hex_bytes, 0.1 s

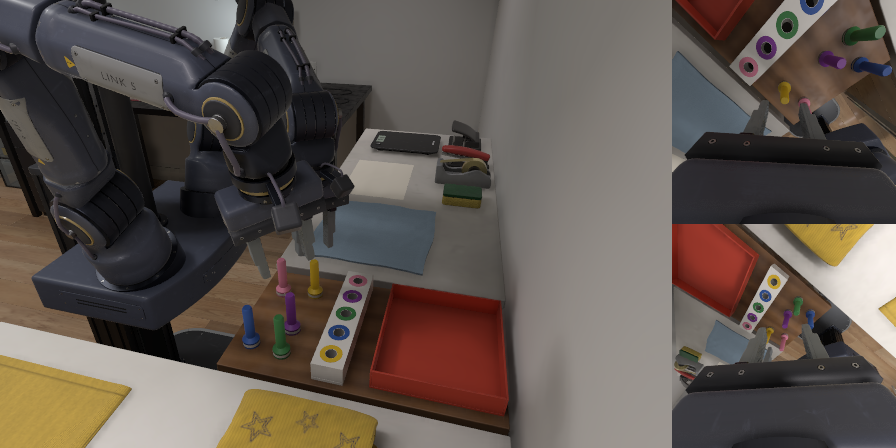R -66 322 462, 8 97 24, -89 18 -42, 50. L -40 415 640, 0 100 0, -88 0 -48, 44. Base. Camera 529, 0 51 86, 100 1 0

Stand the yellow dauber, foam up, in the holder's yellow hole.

7F87C08278207F187C8D08037FF8428048078339A8800800800
